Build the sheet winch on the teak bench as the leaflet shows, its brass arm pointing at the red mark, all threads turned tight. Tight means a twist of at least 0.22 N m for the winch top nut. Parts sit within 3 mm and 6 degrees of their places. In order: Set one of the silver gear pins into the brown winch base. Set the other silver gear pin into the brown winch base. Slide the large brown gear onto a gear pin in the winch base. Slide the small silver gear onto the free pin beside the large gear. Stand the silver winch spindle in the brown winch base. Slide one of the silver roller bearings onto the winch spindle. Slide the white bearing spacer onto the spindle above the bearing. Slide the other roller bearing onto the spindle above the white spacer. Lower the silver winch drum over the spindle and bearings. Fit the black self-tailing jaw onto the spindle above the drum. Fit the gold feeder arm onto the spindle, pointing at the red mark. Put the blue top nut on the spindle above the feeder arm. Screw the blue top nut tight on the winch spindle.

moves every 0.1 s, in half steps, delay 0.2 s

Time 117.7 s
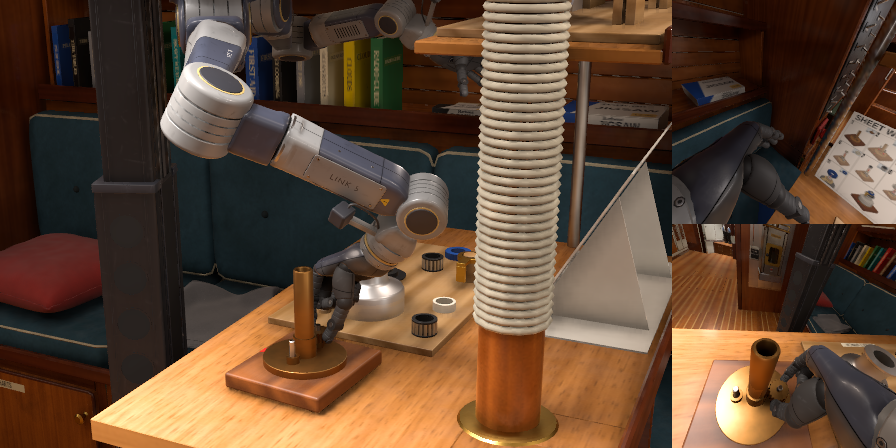C517 R494628550470593480445500583017t515524624i515568625m507545563r490543556l478542551e461547530 L574569708536571439414500449096t515512623i521394624m504394625r487393622l472396602e475551777

Ri500505500m500499506r500497503l500499504
Rr500498506l500499503
Rm499500506r500499504l501499505
Rm499500505r500500503l500500503
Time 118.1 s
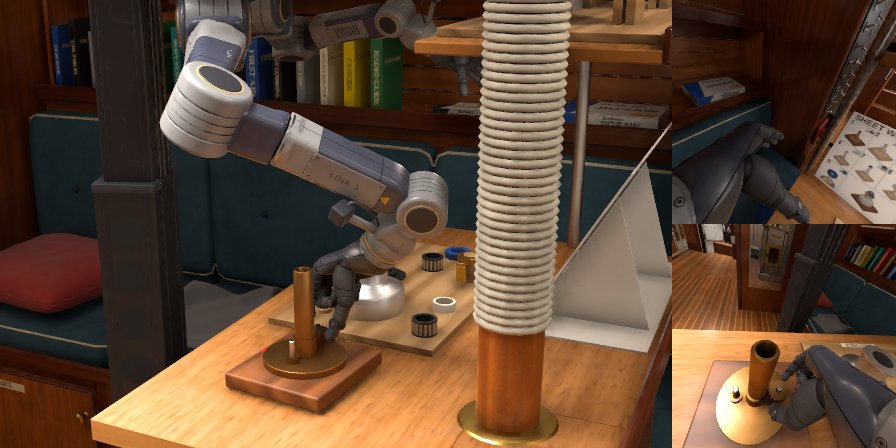C517 R494627550470593480445500583025t515519624i515574625m507544567r490541558l478540553e461547530 L574569708536571439414500449096t515512623i521394624m504394625r487393622l472396602e475551777

R502496502t500502500i500499500m500499505r500500505l501499505
R517482513t501507499i501494499r500500503l501499502
R536468528500504500500t500502500i500498500r500500503l501499502e536490502
R559458546500512502500t500506499i500494499e550488505
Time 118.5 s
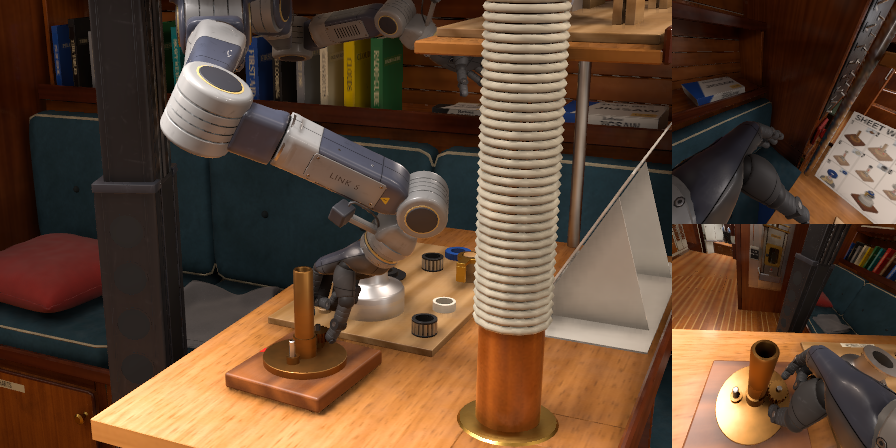C517 R495626551470593480445500583025t515519624i515575625m506544573r490540564l479539558e462547530 L574569708536571439414500449096t515512623i521394624m504394625r487393622l472396602e475551777

R576456559498516502500t499498500i499502500e565496512
R585466571498522502500i500501500e571506520
R585480577500528502500e574512525
R583496581500532502500e572520532
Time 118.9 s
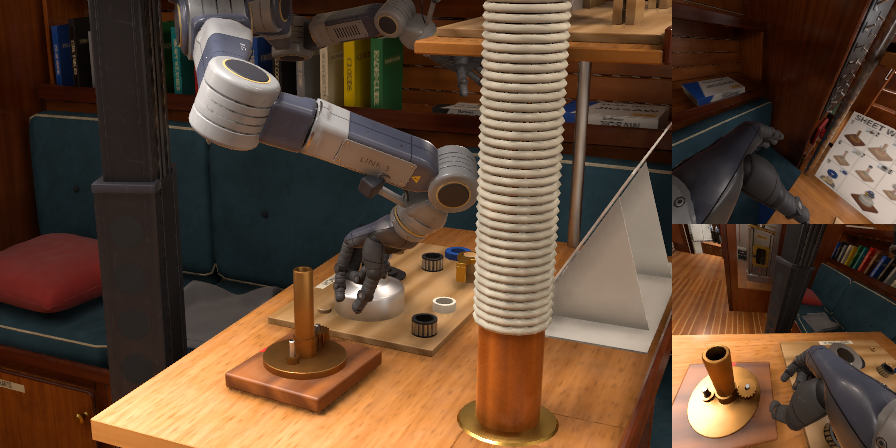C517 R509618562467593482453500588019t515523624i515571625m507543574r490540566l479539559e475546532 L574569708536571439414500449096t515512623i521394624m504394625r487393622l472396602e475551777

R583508581498534502500e570524538
R581512581498536504500e567524542
R579512583500536504500e561522544
R577512585500534502500e557520547
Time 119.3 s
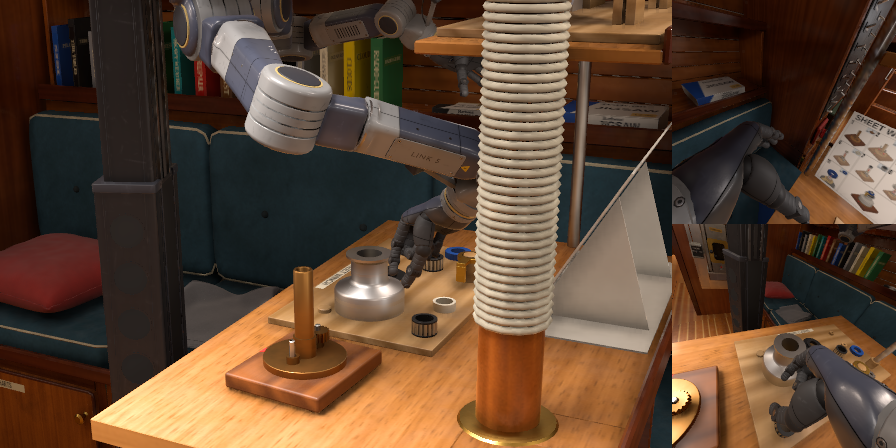C517 R528617580461592490476500597022t515521624i515572625m507543574r490540566l479539559e490550540 L574569708536571439414500449096t515512623i521394624m504394625r487393622l472396602e475551777

R578510587500534502500e555516549
R576506589500534502500e553512551
R574502590500532502500e552510555
R574500590500530502500e552508561
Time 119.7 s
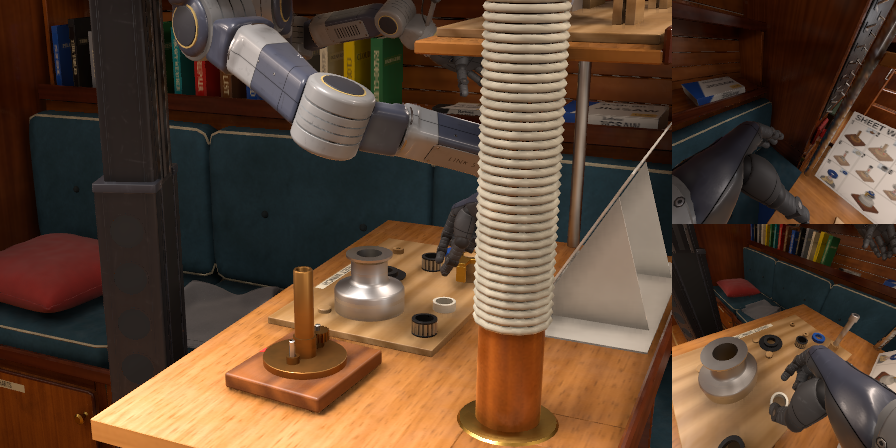C517 R546619599456590501502500600022t515521624i515572625m507543574r490540566l479539559e503553551 L574570709536571439414500449096t515512623i521394624m504394625r487393622l472396602e475551777

R574500590500530502500e550506565
R570504590500530502500e546506569
R565512586502530502500e541508572
R551522571502526502500
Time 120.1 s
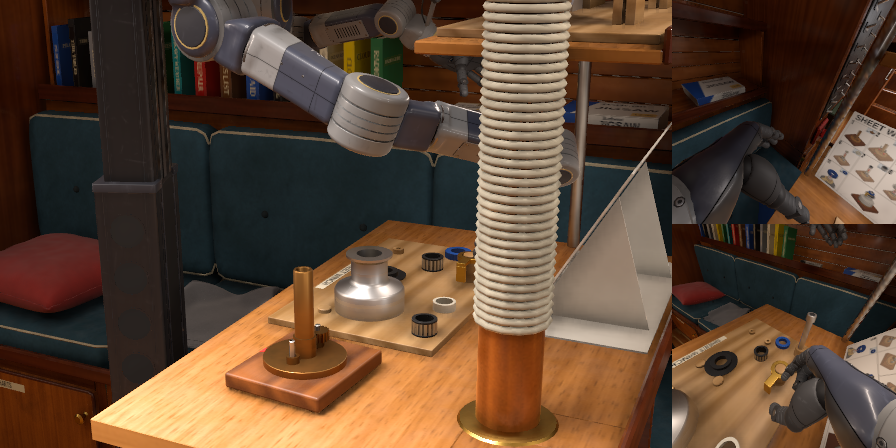C517 R563619620455589511524500597022t515521624i515572625m507543574r490540566l479539559e514555565 L574570709536571439414500449096t515512623i521394624m504394625r487393622l472396602e475551777

R533528554500520500500
R518532533500514500500
R507530518500510500500
R498524506
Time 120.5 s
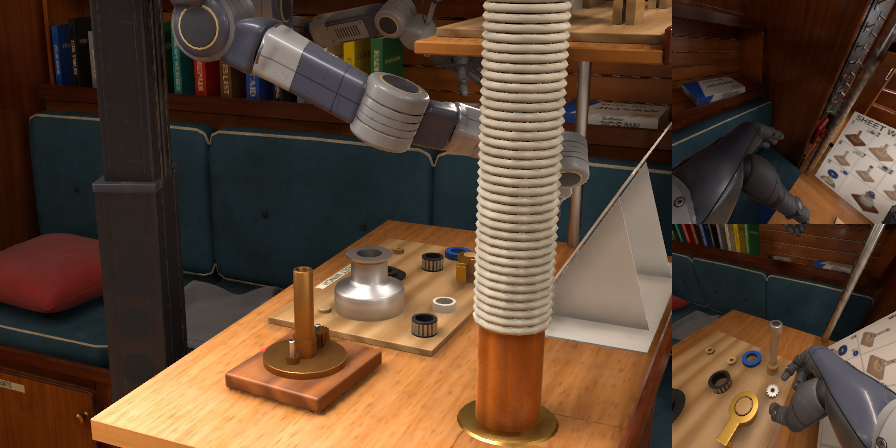C517 R573624635455587520540500592022t515521624i515572625m507543574r490540566l479539560e519558577 L574570709536571439414500449096t515512623i521394624m504394625r487393622l472396602e475551777

R496518502500502498500
hold
R496502498
hold
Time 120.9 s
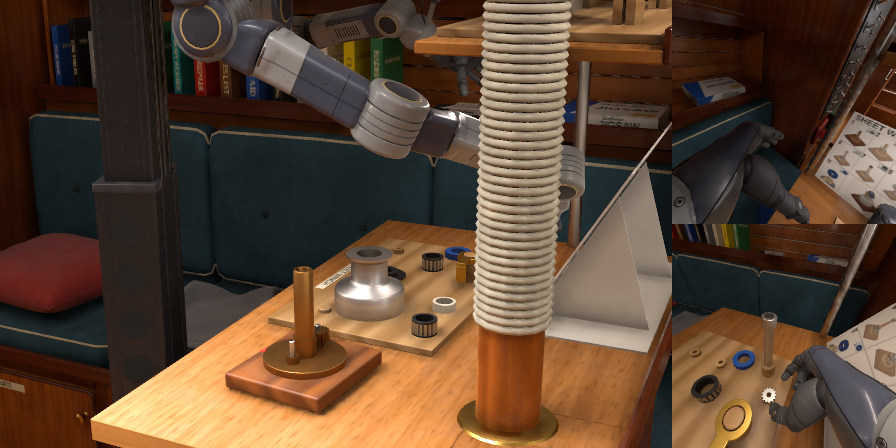C517 R574630637456587521544500590022t515521624i515572625m507543574r490540566l479539560e518560579 L574570709536571439414500449096t515512623i521394624m504394625r487393622l472396602e475551777

hold
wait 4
R496498498
hold
hold
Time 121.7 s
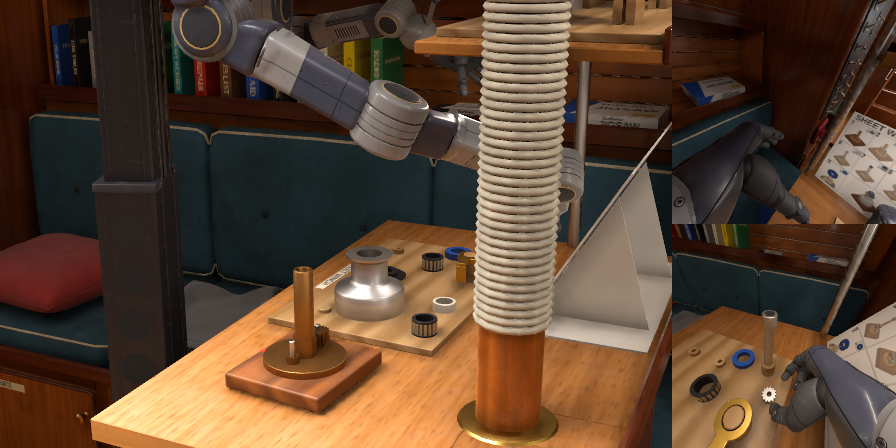C517 R573630637456587521544500590022t515521624i515572625m507543574r490540566l479539560e518560578 L574570709536571439414500449096t515512623i521394624m504394625r487393622l472396602e475551777

hold
R490510501
R484522503502502500500
R482524503
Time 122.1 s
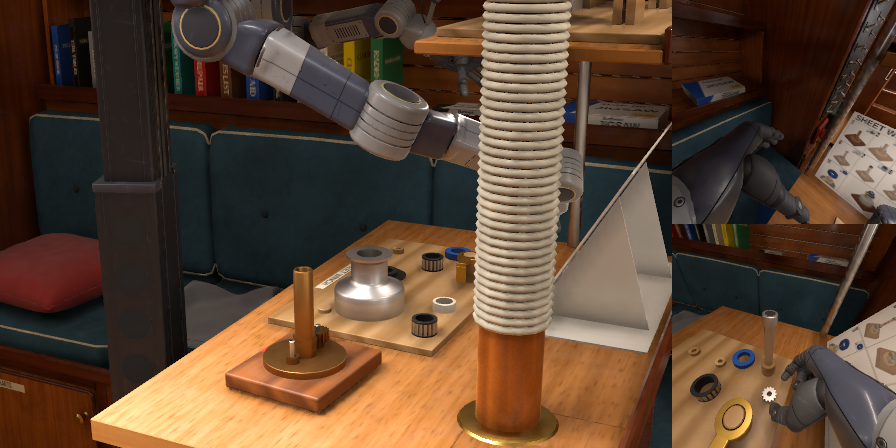C517 R573631637456587521544500590022t515521624i515572625m507543574r490540566l479539560e518560578 L574570709536571439414500449096t515512623i521394624m504394625r487393622l472396602e475551777

R484518503
R486514505
R490510503
hold
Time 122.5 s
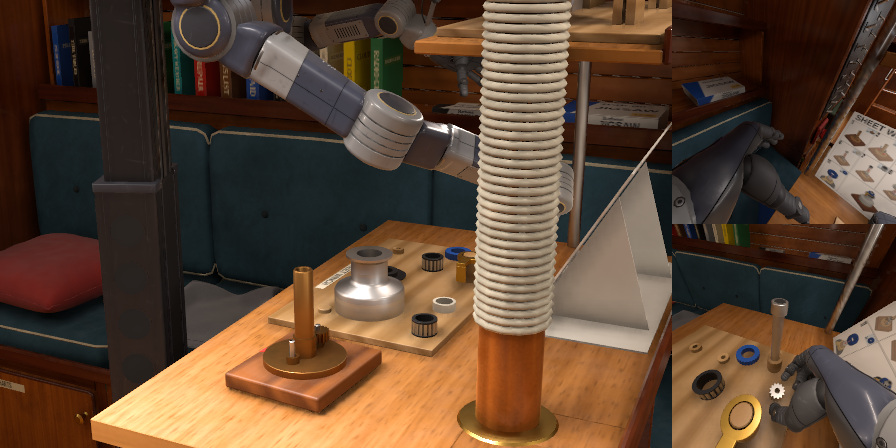C517 R570635638456587522544499590022t515521624i515572625m507543574r490540566l479539560e516564578 L574570709536571439414500449096t515512623i521394624m504394625r487393622l472396602e475551777

hold
hold
Rt500504500i500496500
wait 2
Rt500503500i500496500
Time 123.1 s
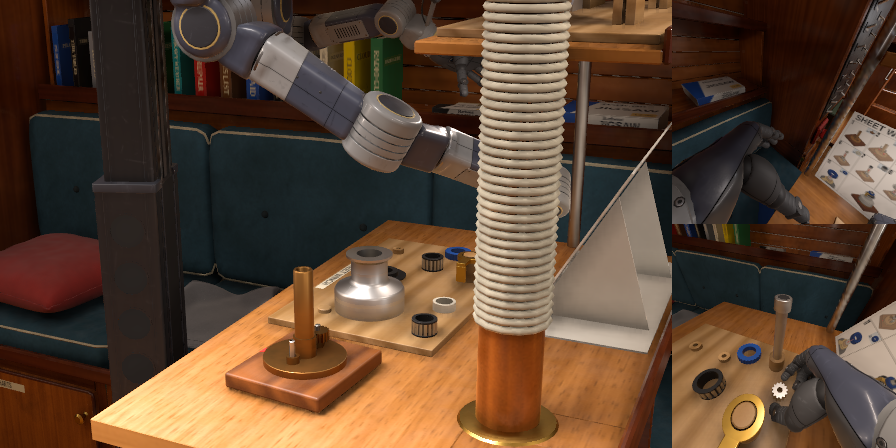C517 R569636638456587522544499590019t515523624i515571625m507543574r490540566l479539560e516564578 L574570709536571439414500449096t515512623i521394624m504394625r487393622l472396602e475551777

Rt500503500
Ri500496500
Rt500503500i500496500
Rt500503500i500496500
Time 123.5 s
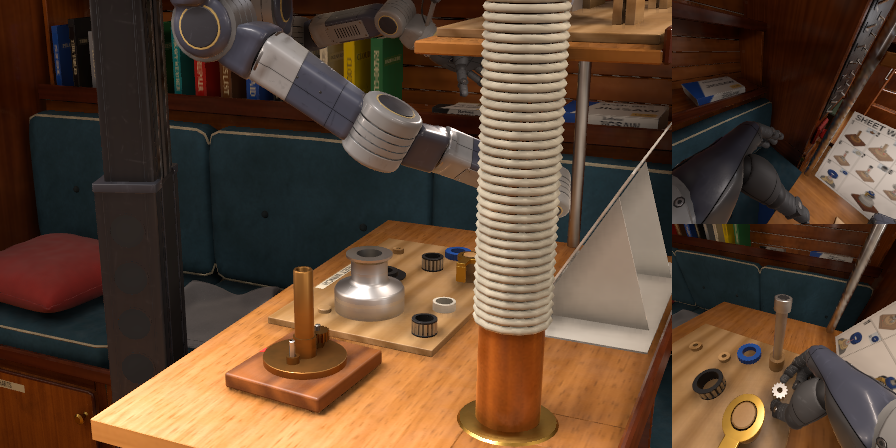C517 R570636638456587522544499590013t515526624i515566625m507543574r490540566l479539560e516564578 L574570709536571439414500449096t515512623i521394624m504394625r487393622l472396602e475551777

Ri500496500
Rt500501500i500498500
Rt501507498i501492497m500500499r500500499l500500499
Rt501514496i502486495m500500497r500500497l500500497
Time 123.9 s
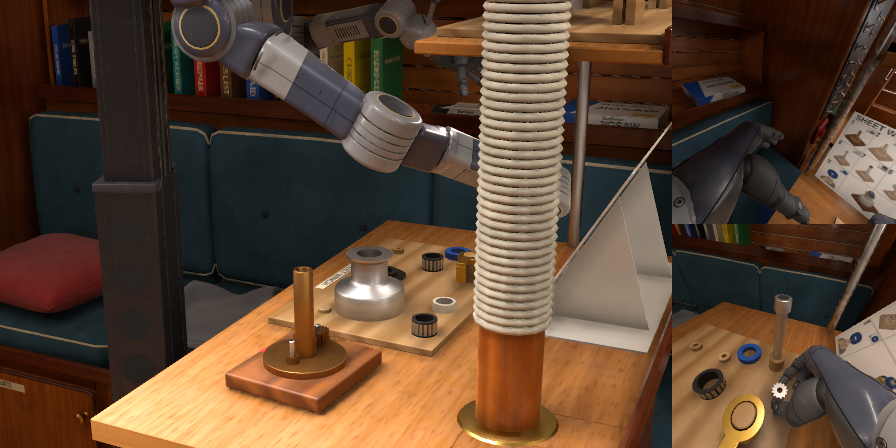C517 R570636638456587522544499590010t515528624i515564626m507543574r490540566l479539560e516564578 L574570709536571439414500449096t515512623i521394624m504394625r487393622l472396602e475551777

Rt501516495i502485494l501500497
Rt501516495i502485495m500500497r500500497
R496498500m500500497r500500497l501501497
Rt502515496m500500497
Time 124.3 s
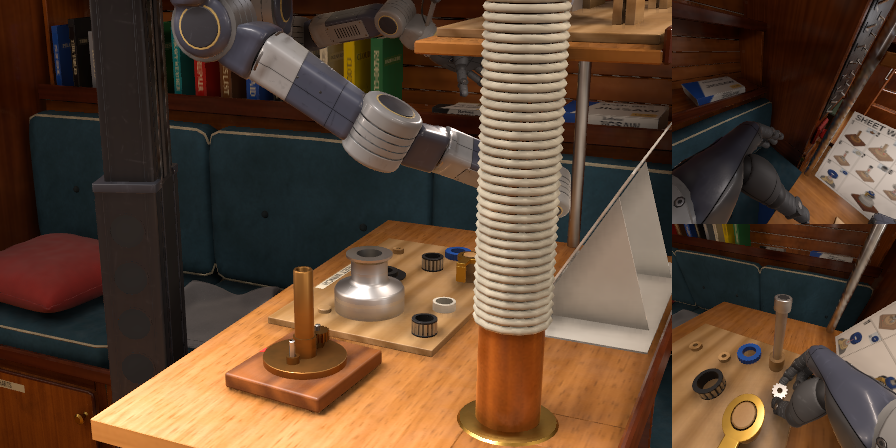C517 R570636638456587522544499590008t515530624i515561625m507543571r490540563l479539557e516564578 L574570709536571439414500449096t515512623i521394624m504394625r487393622l472396602e475551777

Rm500500497r500500497
R500488496t503515496m500500497r500500497l500500498
R502470496500502500500e505480486
R501444492500506498500m500500497r500501498l500500498
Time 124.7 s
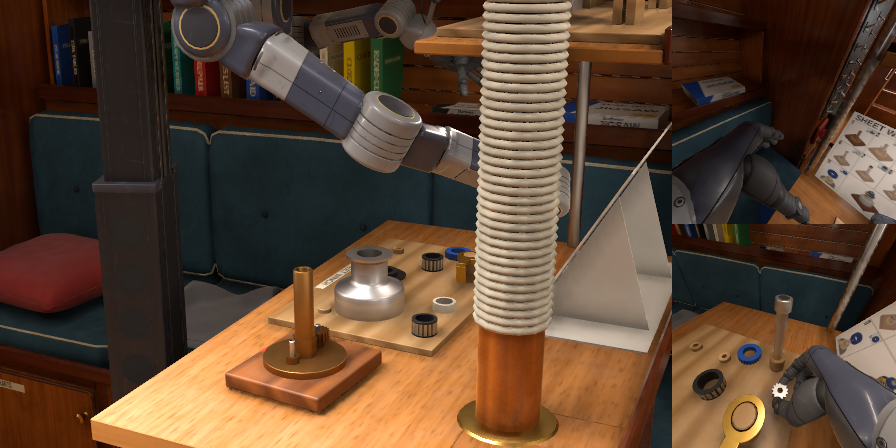C517 R569636638456587522544499590008t514530624i515562625m507544568r491540560l479540554e516564577 L574570709536571439414500449096t515512623i521394624m504394625r487393622l472396602e475551777

R497418486498512498500
R481416481498518496500
R455436481498524496500m500501498r499501499l500501499e452470409
R433456482498528496500e440472410
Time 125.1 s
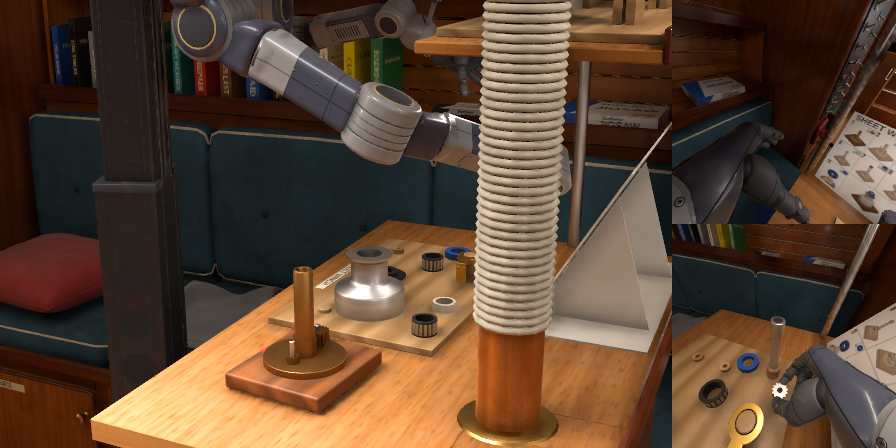C517 R570622636459588524550500586008t515530624i515562625m507544564r491541558l479540552e512557563 L574570709536571439414500449096t515512623i521394624m504394625r487393622l472396602e475551777

R413478485496532494500e428472412
R399494488496534494500r500501499l500501499e427464422
R412498497498532496500
R436494506498528498500
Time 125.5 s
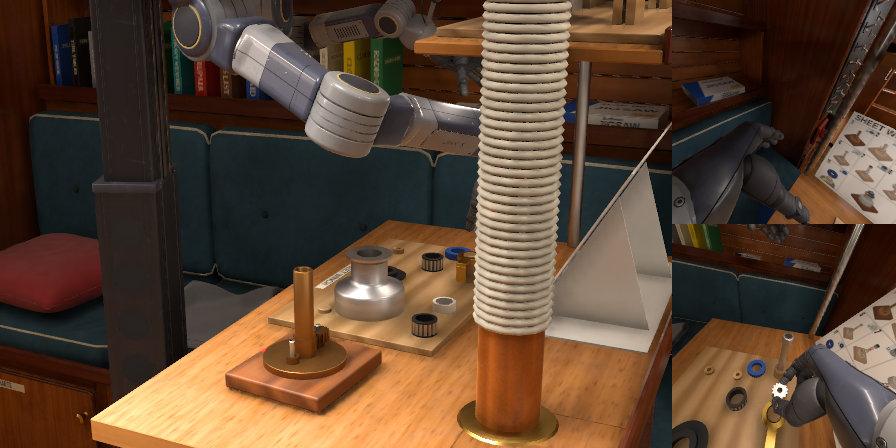C517 R555615633469591529569500573008t515530624i515562625m507545563r490541557l479541551e497549544 L574570709536571439414500449096t515512623i521394624m504394625r487393622l472396602e475551777

R450494509496526500500
R457490513498526500500e497464490
R474476528502530502500e484524495
R496462538502536502500
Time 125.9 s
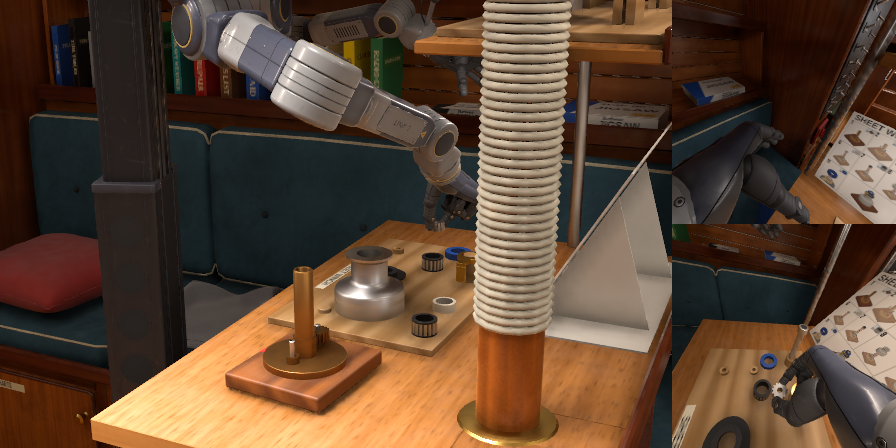C517 R541614634478592532583500556008t515530624i515562625m507545563r490542556l478542551e494538539 L574570709536571439414500449096t515512623i521394624m504394625r487393622l472396602e475551777

R527450546502540500500
R556440557506540500500
R572434564508536501500e566528560
R576434565506534504500e578506569
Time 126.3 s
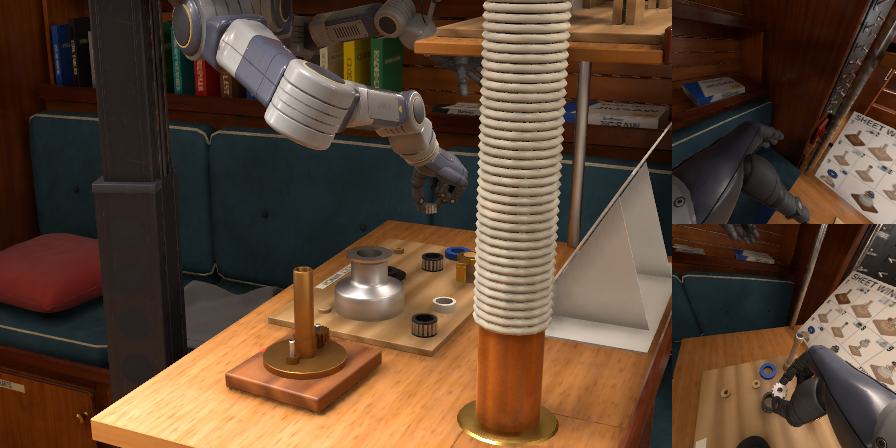C517 R544605643487591540595500532008t515530624i515562625m507545563r490542556l478542551e495552544 L574569708536571439414500449096t515512623i521394624m504394625r487393622l472396602e475551777

R570440560506530502500e570498568
R557450549506526500500e554496559
R540462534506522500500e539494546
R525472522504518498500
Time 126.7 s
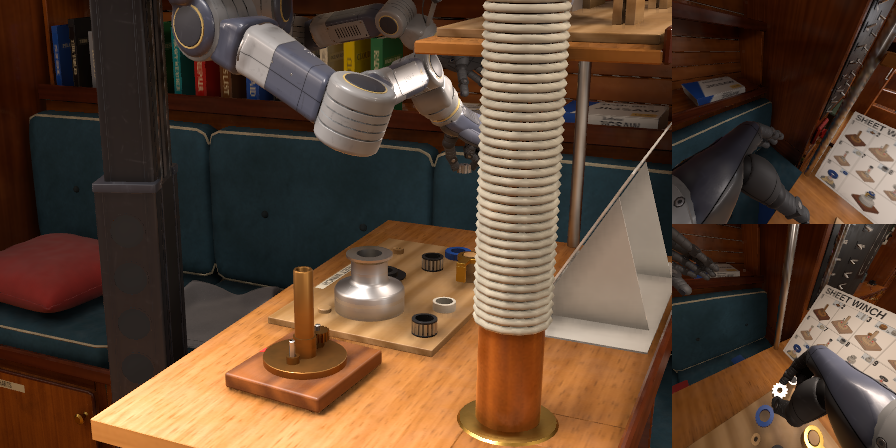C517 R561592657496589546600501508008t515530624i515562625m507545563r490542556l478542551e510552558 L575570709536571439414500449096t515512623i521394624m504394625r487393622l472396602e475551777

R515482513502512498500
hold
hold
hold
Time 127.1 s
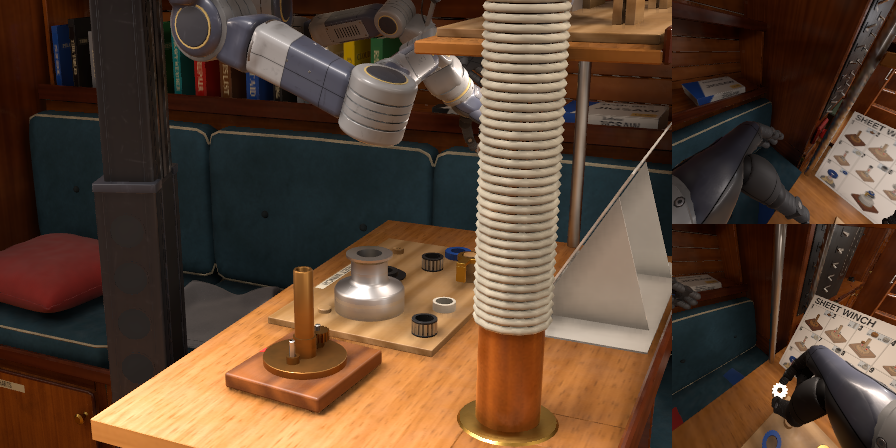C517 R567587662502588548600500496008t515530624i515562625m507545563r490542556l478542551e514552563 L574570709536571439414500449096t515512623i521394624m504394625r487393622l472396602e475551777

hold
hold
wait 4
B499499499
B495495493
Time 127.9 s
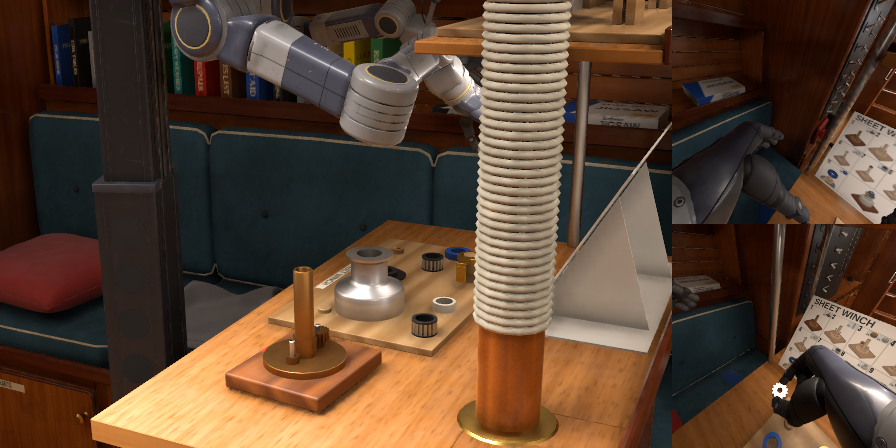C517 R566587662502588548600500497008t515530624i515562625m507545563r490542556l478542551e514552563 L574570709536571439414500449096t515512623i521394624m504394625r487393622l472396602e475551777

B486488482
B475479469
B466471458
B460466449
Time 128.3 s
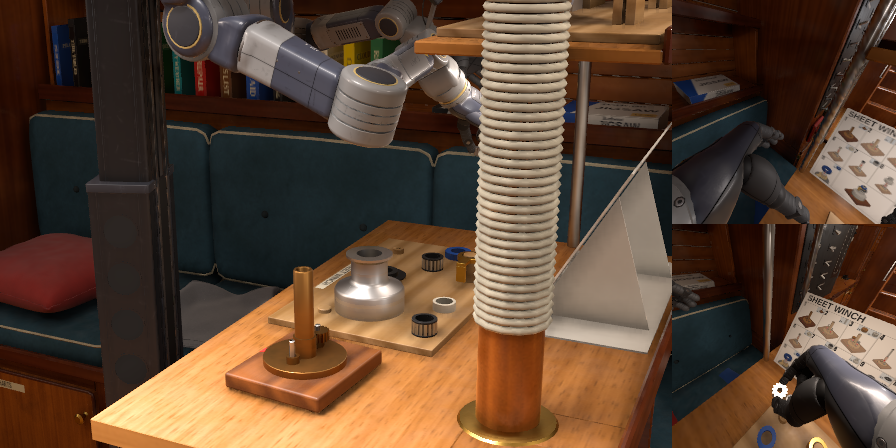C517 R562587651504588548600500491008t515530624i515562625m507545563r490542556l478542551e502552554 L572570698532570437411499454096t515512623i521394624m504394625r487393622l472396602e475551771

B455463443
B453462441
B454463443
B458466447
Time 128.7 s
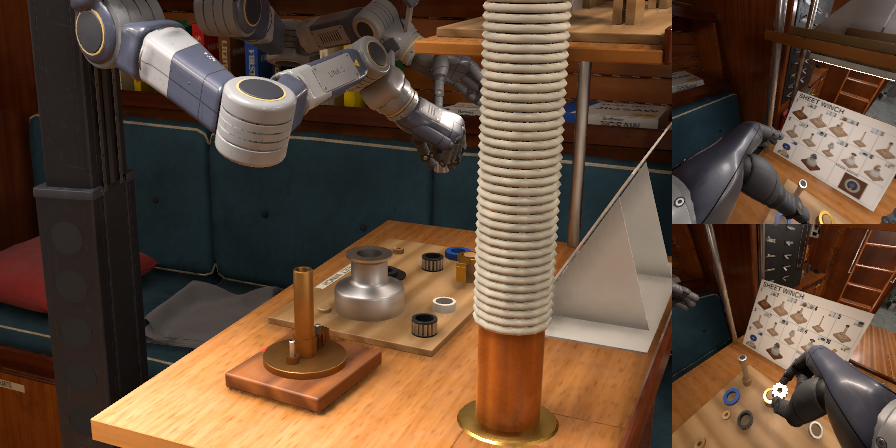C517 R536587615512587547597500475008t515530624i515562625m507545563r490542556l478542551e464552531 L554569660522571433405500469096t515512623i521394624m504394625r487393622l472396602e472551749

B464470454
B472476464
B481484476
B491492489
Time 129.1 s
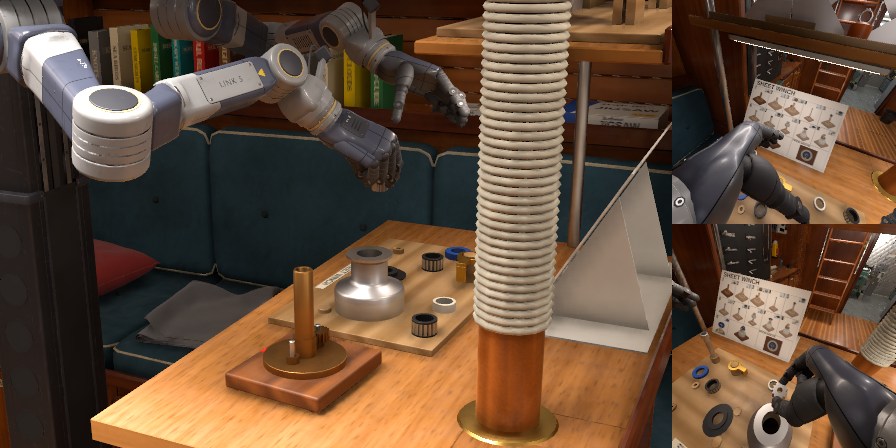C517 R512586590519587545592500461008t515530624i515562625m507545563r490542556l478542551e429552517 L536569632512571430401500483096t515512623i521394624m504394625r487393622l472396602e468551732

hold
hold
hold
hold
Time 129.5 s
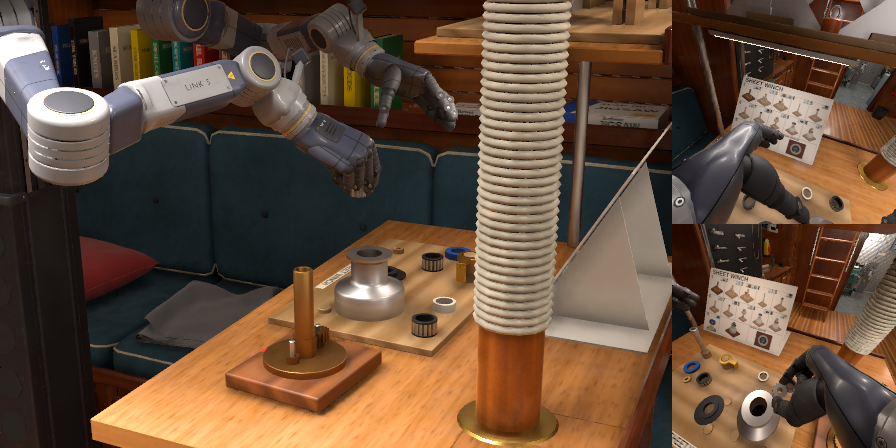C517 R509587588520588544591500460008t515530624i515562625m507545563r490542556l478542551e424552516 L534570629511571430401500485096t515512623i521394624m504394625r487393622l472396602e467551729

hold
hold
hold
hold
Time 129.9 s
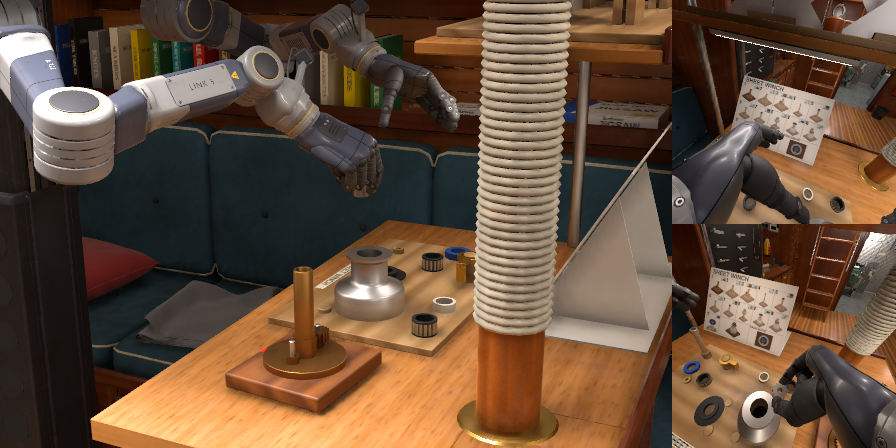C517 R509587588520587544591500459008t515530624i515562625m507545563r490542556l478542551e423552516 L533569629511571430401500485096t515512623i521394624m504394625r487393622l472396602e467551730

hold
hold
hold
hold
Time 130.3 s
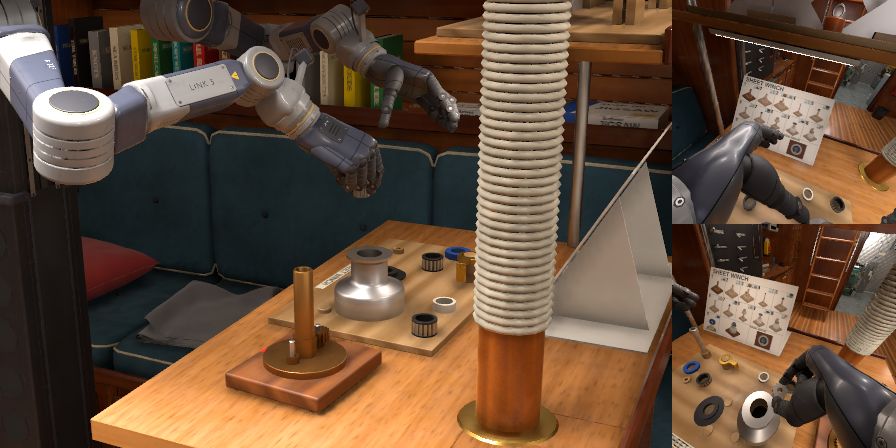C517 R509587588520588544591500460008t515530624i515562625m507545563r490542556l478542551e423552516 L534570629511571430401500485096t515512623i521394624m504394625r487393622l472396602e467551729

R496498498
hold
R489500487500502500500
R476500467
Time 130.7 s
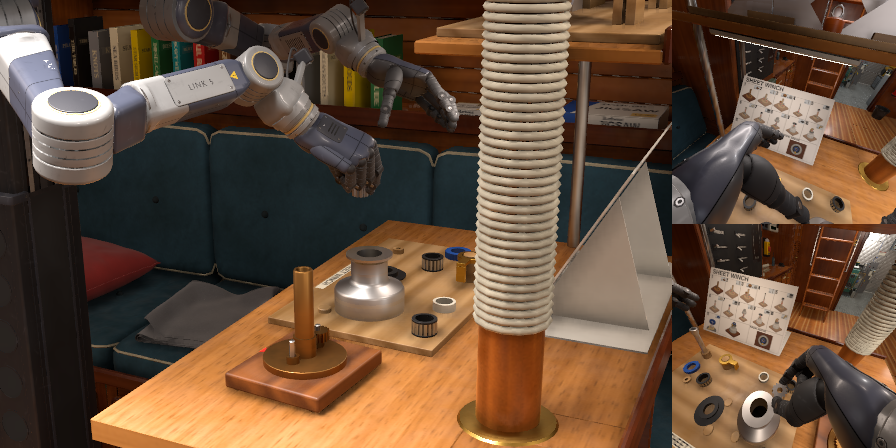C517 R509587588520588544591500459008t515530624i515562625m507545563r490542556l478542551e423552516 L534570629511571430401500485096t515512623i521394624m504394625r487393622l472396602e467551729

R453516449500506500500e438514468
R428536436500510500500e412526465
R412556437500512500500e394542477
R407570448498514500500e385548487
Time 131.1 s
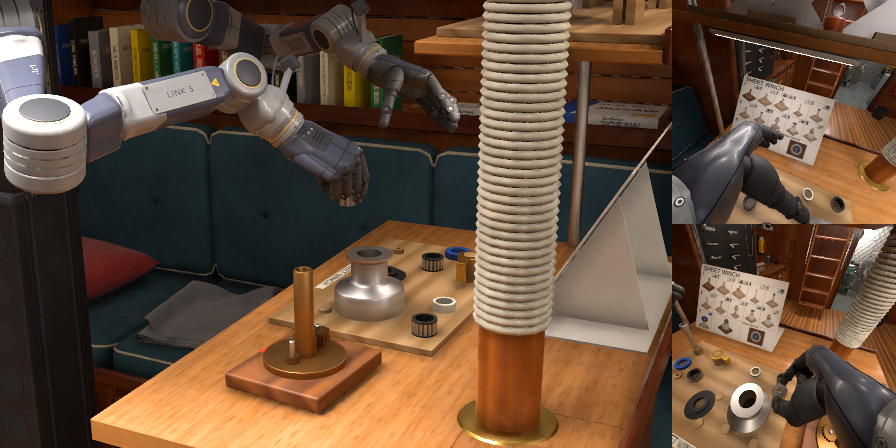C517 R500591578522588543589500455008t515530624i515562625m507545563r490542556l478542551e410555510 L534570629511571430401500485096t515512623i521394624m504394625r487393622l472396602e467551730

R407578454498516500500e382546499
R411578451500516502500e378538508
R426568438500518502500e386522511
R445556421500520500500e401504512
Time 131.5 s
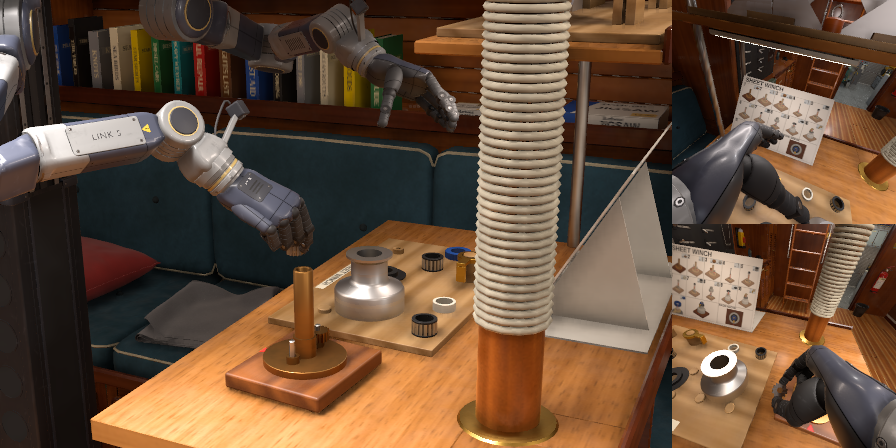C517 R480607566527588540583500445008t515530624i515562625m507545563r490542556l478542551e383565510 L534570629511571430401500485096t515512623i521394624m504394625r487393622l472396602e467551729

R474534405500522500500e434486502 L498498500
R505512393500522502500
R528504402500518502500
R537506424500516500500
